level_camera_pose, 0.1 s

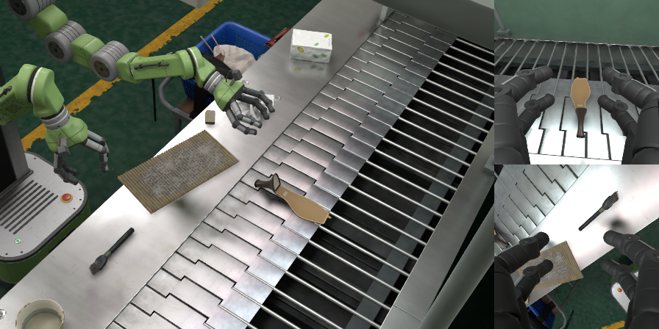R -284 1139 979, 37 92 -11, -91 33 -27, 60, tips 18 -38 147, 18 38 146, -18 38 146, -18 -38 146. L 136 1188 1234, 82 34 -46, -50 0 -87, 54, tips 18 35 147, 18 -35 147, -18 -35 147, -18 35 147. Camera 2230, 6 74 67, 100 -8 0
R429785495537592489409533473060t500500500i500500500m500500500r500500500 L534797558582534454450500413054t500500500i500500500m500500500r500500500

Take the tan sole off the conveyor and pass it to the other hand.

R429790494537592489409533473060i500501500m500501500r500499500 L534802558582534454450500413055t500500499i500499500m500499500r500501500
